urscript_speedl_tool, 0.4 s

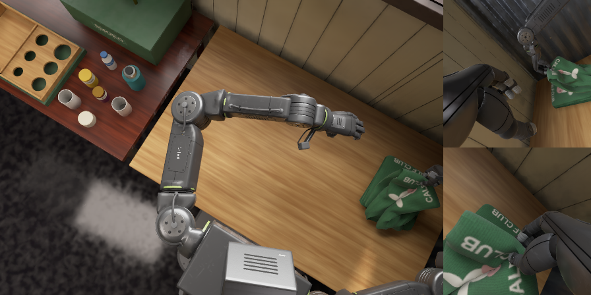R 676 1078 79, -22 91 -36, 47 42 78, 1, tips 11 36 102, 17 49 105, 4 49 105, -10 45 103, -23 46 92. L 351 896 198, 37 93 -5, -92 37 12, 49, tips 13 -9 105, 18 -70 105, 3 -70 105, -11 -71 102, -24 -73 92. Base. Camera 1248, 0 98 18, 100 0 0

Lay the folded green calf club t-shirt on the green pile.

speedl(in_tool([0.000, 0.068, 0.030, -0.02, 0.00, 0.00]), a=5) # right
rq_move(255) # right
set_thumb([0.000, 0.000, 0.000]) # right
set_index([0.000, 0.000, 0.000]) # right
set_middle([0.000, 0.000, 0.000]) # right
set_ring([0.000, 0.000, 0.000]) # right
set_little([0.000, 0.000, 0.000]) # right
speedl(in_tool([0.000, 0.000, 0.000, 0.00, 0.00, 0.00]), a=5) # left
rq_move(99) # left
set_thumb([0.000, 0.000, 0.000]) # left
set_index([0.000, 0.000, 0.000]) # left
set_middle([0.000, 0.000, 0.000]) # left
set_ring([0.000, 0.000, 0.000]) # left
set_little([0.000, 0.000, 0.000]) # left
set_base([0.000, 0.000, 0.000])
